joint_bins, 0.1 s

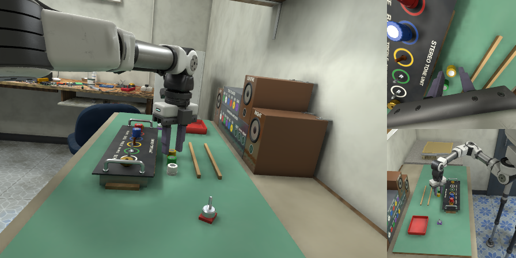R joints 59 103 -88 108 -77 89 -68, 712 -39 44, -1 0 -100, 89 45 -1, 35. Torso joints 571. Base. Camera 579 -616 272, 29 92 -27, 95 -27 12

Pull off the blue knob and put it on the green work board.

129 131 132 131 132 130 131 80 128 128 128 128
